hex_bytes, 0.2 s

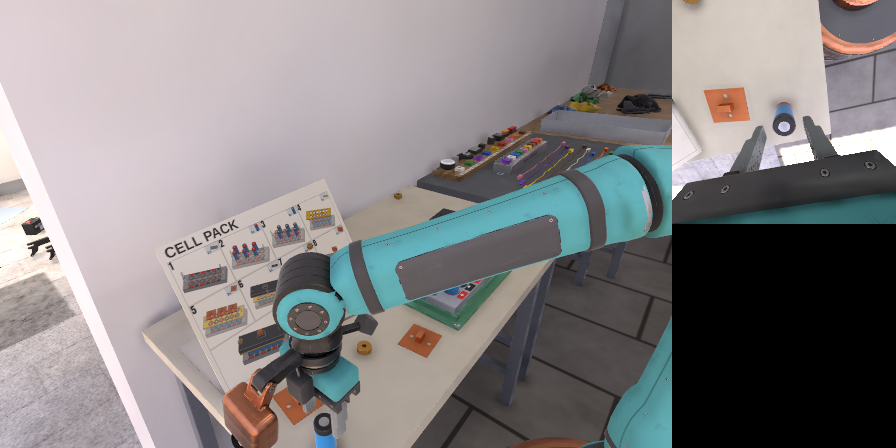R -45 521 385, 1 100 0, 73 0 -68, 52. Base. Camera 605, -2 46 89, 100 5 0

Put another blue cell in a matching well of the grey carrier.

7F87FC89F800800800871800800800
